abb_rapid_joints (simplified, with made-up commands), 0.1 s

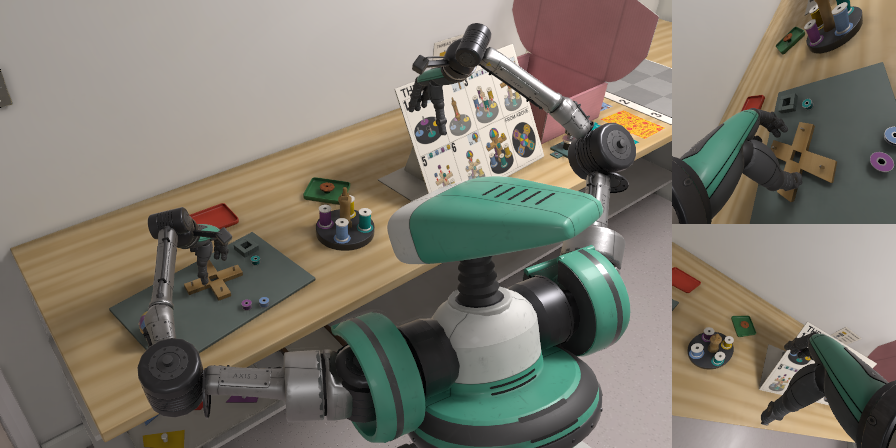R joints 151 41 -84 85 -89 98 -135, 573 -168 323, 0 0 -100, 100 0 0, 96, tips 15 -12 123, 21 106 124, 4 106 125, -13 107 122, -28 104 102. L joints 114 70 -82 89 105 -66 -23, 623 329 47, 0 0 -100, -77 64 0, 68, tips 15 -5 125, 24 -88 125, 6 -88 125, -10 -40 66, -22 -39 60. Torso joints 82. Base. Camera -442 521 960, 72 -33 -61, -42 -91 -1
T_ROB_R: MoveAbsJ [151.1,40.8,-83.6,85.1,-88.6,98.3,-135.5], v10, fine, tool0;
T_ROB_R: g_MoveTo 96.0;
T_ROB_R: Set_thumb [14.9,-12.0,123.1];
T_ROB_R: Set_index [21.1,105.6,124.2];
T_ROB_R: Set_middle [3.9,106.3,125.3];
T_ROB_R: Set_ring [-12.6,106.7,121.6];
T_ROB_R: Set_little [-28.1,104.4,102.2];
T_ROB_L: MoveAbsJ [114.2,70.4,-82.2,89.5,104.5,-65.8,-22.6], v10, fine, tool0;
T_ROB_L: g_MoveTo 68.0;
T_ROB_L: Set_thumb [14.9,-5.4,124.5];
T_ROB_L: Set_index [24.0,-88.4,125.3];
T_ROB_L: Set_middle [5.9,-88.4,125.5];
T_ROB_L: Set_ring [-9.9,-40.2,66.0];
T_ROB_L: Set_little [-21.6,-39.2,59.7];
Set_torso [82.0];
Set_base [0.0,0.0,0.0];

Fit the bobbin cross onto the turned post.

T_ROB_L: MoveAbsJ [113.9,70.4,-82.2,89.4,104.5,-65.5,-22.8], v20, fine, tool0;
T_ROB_L: g_MoveTo 67.7;
T_ROB_L: Set_thumb [15.0,-5.5,124.5];
T_ROB_L: Set_index [23.9,-87.7,125.1];
T_ROB_L: Set_middle [5.9,-88.6,125.5];
T_ROB_L: Set_ring [-9.9,-40.6,65.7];
T_ROB_L: Set_little [-21.4,-38.9,59.7];
Set_base [-0.1,0.1,0.0];
